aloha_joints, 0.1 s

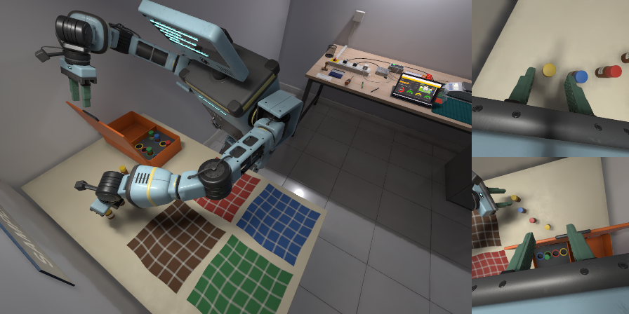R joints 149 40 -89 89 100 -94 38, 564 -210 389, 36 8 -93, 23 -97 1, 50. L joints 116 13 -95 59 -80 56 -19, 680 5 98, 24 -44 -87, -88 -47 0, 47. Torso joints 389. Base. Camera 638 592 831, -49 -45 -74, -72 69 6
[2.030, 0.224, -1.651, 1.031, -1.393, 0.976, -0.328, 0.43, 2.606, 0.691, -1.548, 1.560, 1.750, -1.645, 0.667, 0.45, 0.389, 0.000, 0.000, 0.000]

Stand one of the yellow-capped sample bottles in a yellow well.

[2.013, 0.211, -1.654, 1.010, -1.397, 0.964, -0.339, 0.43, 2.606, 0.691, -1.548, 1.560, 1.750, -1.645, 0.666, 0.45, 0.389, 0.000, 0.000, 0.000]
